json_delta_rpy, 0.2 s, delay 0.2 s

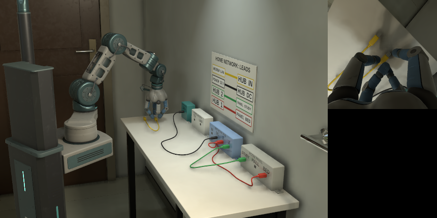R 597 50 33, 9 11 -99, 79 -61 0, 17, tips 0 -20 157, 47 0 157, 0 16 157, 12 0 137. Base. Camera -939 -1351 666, 72 63 -28, 66 -75 0

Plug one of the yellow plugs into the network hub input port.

{"arm": {"position": {"x": -2.3, "y": 1.3, "z": -3.1}}}
